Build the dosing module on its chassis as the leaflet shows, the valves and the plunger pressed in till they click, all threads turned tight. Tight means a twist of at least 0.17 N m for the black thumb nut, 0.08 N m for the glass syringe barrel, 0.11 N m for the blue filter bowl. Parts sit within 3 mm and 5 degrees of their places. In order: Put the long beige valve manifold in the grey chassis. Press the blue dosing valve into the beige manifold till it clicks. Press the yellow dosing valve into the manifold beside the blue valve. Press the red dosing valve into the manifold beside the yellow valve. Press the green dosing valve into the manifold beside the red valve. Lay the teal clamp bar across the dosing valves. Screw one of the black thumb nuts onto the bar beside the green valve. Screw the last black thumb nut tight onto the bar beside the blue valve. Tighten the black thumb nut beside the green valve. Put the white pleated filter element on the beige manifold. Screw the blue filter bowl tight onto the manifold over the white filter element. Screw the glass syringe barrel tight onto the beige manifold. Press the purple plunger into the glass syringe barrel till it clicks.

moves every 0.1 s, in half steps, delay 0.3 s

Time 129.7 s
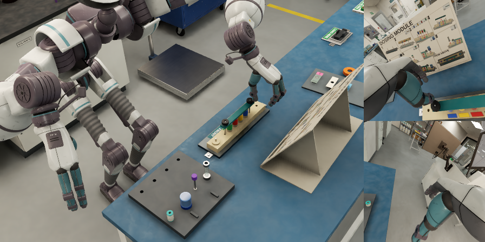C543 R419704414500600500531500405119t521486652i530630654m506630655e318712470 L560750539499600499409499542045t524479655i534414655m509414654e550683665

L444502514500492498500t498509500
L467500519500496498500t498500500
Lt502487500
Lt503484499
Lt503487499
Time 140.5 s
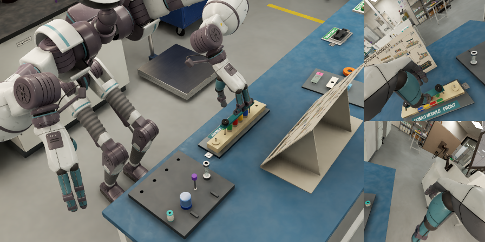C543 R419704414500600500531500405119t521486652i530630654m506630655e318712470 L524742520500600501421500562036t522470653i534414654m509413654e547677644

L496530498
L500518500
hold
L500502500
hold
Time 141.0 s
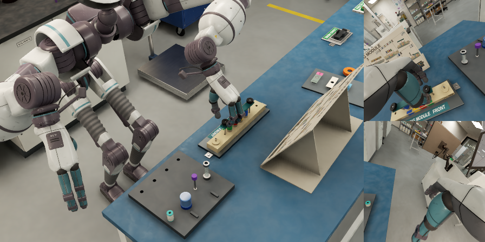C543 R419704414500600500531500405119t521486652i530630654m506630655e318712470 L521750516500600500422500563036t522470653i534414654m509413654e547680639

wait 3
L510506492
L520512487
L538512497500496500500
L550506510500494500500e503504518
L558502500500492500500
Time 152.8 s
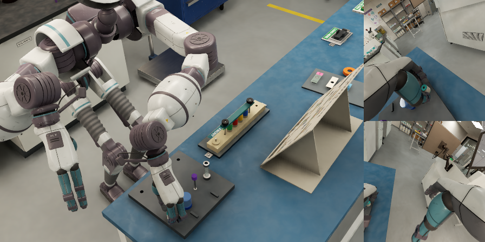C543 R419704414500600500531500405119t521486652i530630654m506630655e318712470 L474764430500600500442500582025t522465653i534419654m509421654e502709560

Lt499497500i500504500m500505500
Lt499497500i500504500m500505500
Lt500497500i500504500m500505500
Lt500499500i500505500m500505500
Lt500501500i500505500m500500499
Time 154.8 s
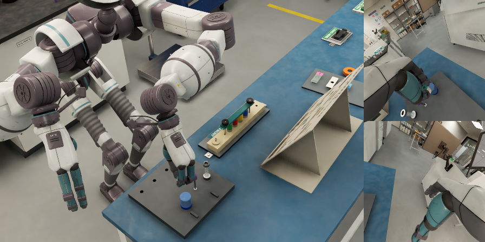C543 R419704414500600500531500405119t521486652i530630654m506630655e318712470 L486744453501600499441501581008t522459653i534429655m509432655e524697581

L553502610e561506598
L555500608502498502500e555500602
L555510608e551510604
L553512604502498500500e545510603
L547524593504498500500e535518589
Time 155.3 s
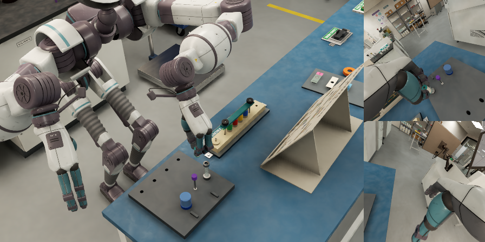C543 R419704414500600500531500405119t521486652i530630654m506630655e318712470 L499742480501600499440502580007t522458653i534429654m509432655e541696607

L538532577e528518577
L526538551e518516555
L515542530t500487496i499506498m499507497
L508530512t500490497i499505498m500506497
L502518504500498500500
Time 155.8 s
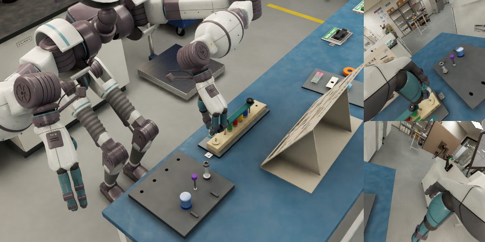C543 R419704414500600500531500405119t521486652i530630654m506630655e318712470 L511747504500600499439501579007t522458653i534429654m509432655e550700629

L500508502
hold
hold
hold
hold
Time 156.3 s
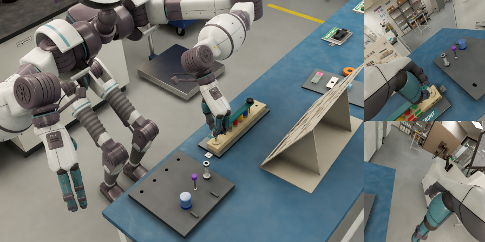C543 R419704414500600500531500405119t521486652i530630654m506630655e318712470 L512753507500600500438500579008t521459653i534429654m510432655e550702631

L502508498
L502516498t500488497
L502518498
L502512498i499506498
L500510500t501487496
L500510500
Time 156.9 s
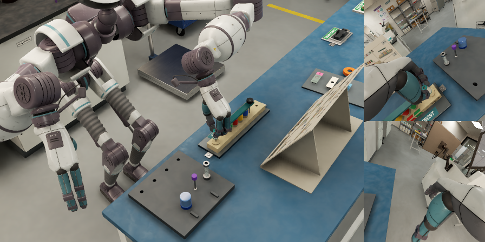C543 R419704414500600500531500405119t521486652i530630654m506630655e318712470 L513756506500600500438500579008t521459653i534429654m510432655e550704630

Lt501485496i498506498m499507497
Lt501484496i498507498m499508497
hold
hold
L498512500t501482494i498509497m499509496
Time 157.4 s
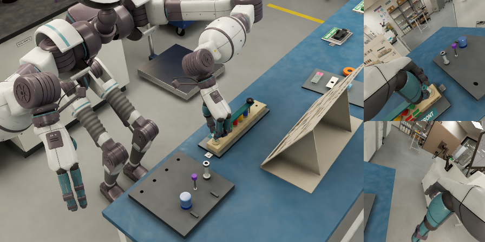C543 R419704414500600500531500405119t521486652i530630654m506630655e318712470 L513756506500600500438501579008t521458653i534429654m509432655e551704630

L498518500t502477492i498512496m498512494
L500522500t502476491i498512495
L500526500
L500528500
L500528500
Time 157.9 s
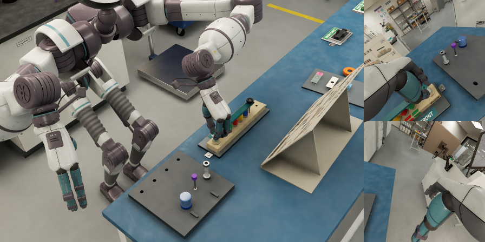C543 R418704414500600500531500405119t521486652i530630654m506630655e318712470 L513758506501600499438501579006t521457653i534430654m508433654e551705630

L500524498
Li496514495m500507496
hold
hold
L502504500e500492502
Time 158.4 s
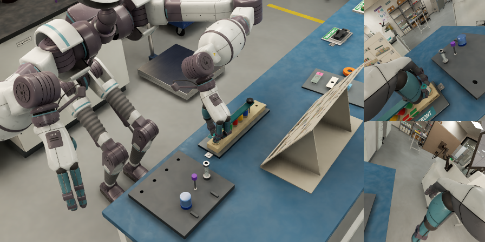C543 R418704415500600500531500405119t521486652i530630654m506630655e318712470 L512759506501600499438501579003t520455652i535429654m507436653e551707630

L502494500
L502492498
Lt503482494m501505498
Lt504479493i497516494m501507497
hold
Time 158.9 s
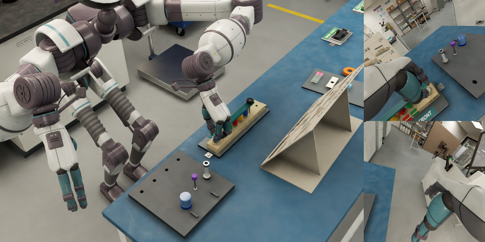C543 R419705414500600500531500405119t521486652i530630654m506630655e318712470 L512759506500600500438500579003t520455652i534428655m507436653e551705630

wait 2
L498498502
L498500504t502484494i496512495m499505497
Lt500495498i498504498m500502499
Lt500501500i500500499m500499500
Lt500501500i501500500
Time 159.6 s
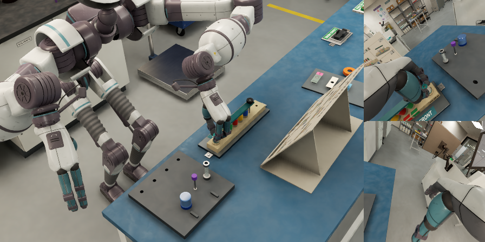C543 R419704414500600500531500405119t521486652i530630654m506630655e318712470 L513759507500600500438500579003t522455652i536428655m509436654e551705630

Lt500501500i500499500m500499500
Lt500501500m500499500
Lt500503500i499498500m500497500
Lt500507501i499495500m500490500
Lt500510501i498491500m500481500
Lt500511501i498489499m500477500
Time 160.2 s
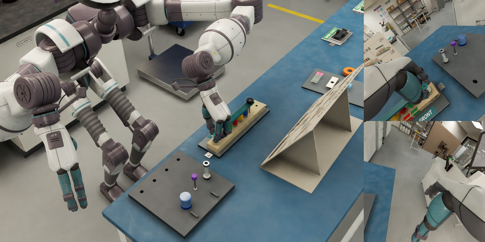C543 R419704414500600500531500405119t521486652i530630654m506630655e318712470 L512759507500600500438500579009t522458652i536425655m509434654e551705631

Lt500507500i498493499m500487500
Lt500502500i499498500m500497501
Lm500503501
Li500502500
Li500501500m500502500
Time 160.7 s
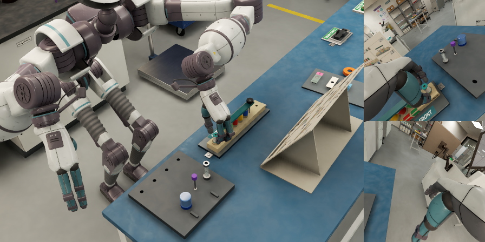C543 R419704414500600500531500405119t521486652i530630654m506630655e318712470 L512759507500600500438500579036t522469653i534414654m509412654e551705631

L500502500
hold
hold
hold
L498498496t500498500i500502500m500502500
L496498494t500495500i500505500m500505500
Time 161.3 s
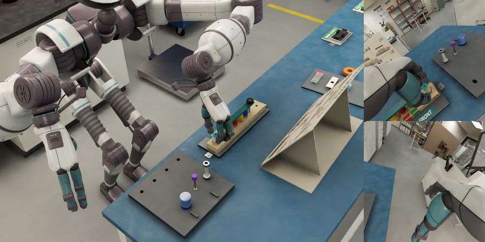C543 R419704414500600500531500405119t521486652i530630654m506630655e318712470 L512759507500600500438500579034t522469653i534415655m509415654e551706631

hold
L500500498t500495500i500505500m500505500
Lt499496500i500505500m500505500
Lt499496500i500505500m500505500
Lt500496500i500505500m500505500
Lt500495500i500505500m500505500
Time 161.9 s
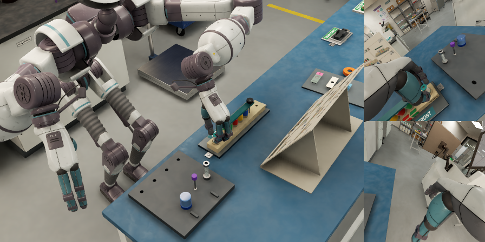C543 R419704414500600500531500405119t521486652i530630654m506630655e318712470 L512759506500600500438500579019t521462653i534422655m509423655e550705630

Lt500495500i500505500m500505500
Lt500495500i500506500m500505500
Lt500497499i500502499m500502499
Lt501491497i499504498m500504497
Lt502485495i498506497m500506496
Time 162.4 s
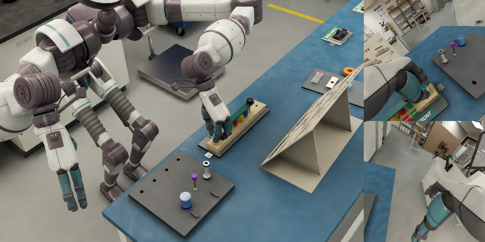C543 R419704414500600500531500405119t521486652i530630654m506630655e318712470 L512759506500600500438500579010t521458654i534428655m509428655e550705630

Lt502484494i498507497m500507496
Lt502484495i498508498m499508497
hold
L500500502
Li499508497
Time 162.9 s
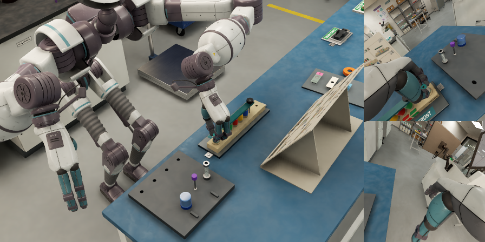C543 R419704414500600500531500405119t521486652i530630654m506630655e318712470 L512759506500600500438500579008t522456653i533428655m509428654e550706630

hold
L500500502
hold
Lt501482494i498510496m500509496
L500506502t502477492i497512496m500511495
L500512500t502476491i497512495m500512494
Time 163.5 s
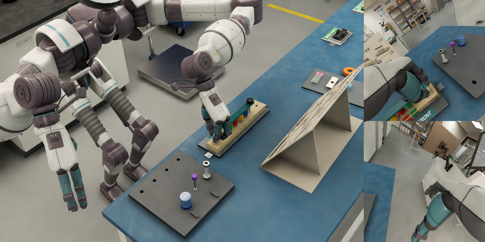C543 R419704414500600500531500405119t521486652i530630654m506630655e318712470 L512759506500600500438500579007t522456653i534429655m508429654e551706630

L500516500i497513495
L500520500
L500520500
hold
hold
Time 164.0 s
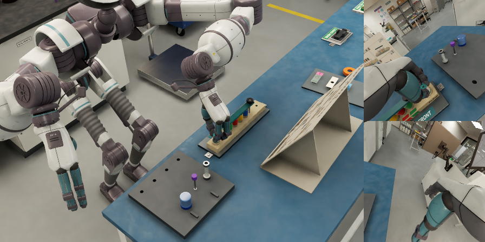C543 R418704414500600500531500405119t521486652i530630654m506630655e318712470 L512760506501600499438501579006t522456653i534429654m509429654e551706630

L500506500
L500494502e500490502
L500492500e500490502
Le500490502
hold
hold
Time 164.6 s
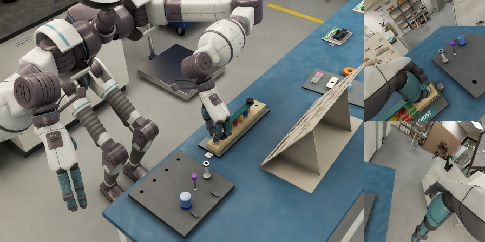C543 R419705414500600500531500405119t521486652i530630654m506630655e318712470 L512759506500600500438500579007t522456653i534429654m509429654e551705630

hold
L498496502
L496500502t501482494i498509497m499509496
Lt500494498i499503499m500503499
Lt500501500i500499500m500499500
hold
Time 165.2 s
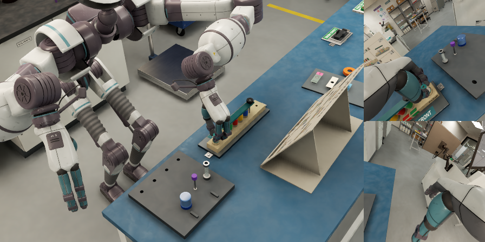C543 R419704414500600500531500405119t521486652i530630654m506630655e318712470 L512759506500600500438501579007t522456653i534429654m509428654e551705630

L498500502t500501500
Lt500501500i500500499m500500499
Lt500503500i500498500m500498500
Lt500507500i499493500m500493500
Lt500510500i500489500m500488500
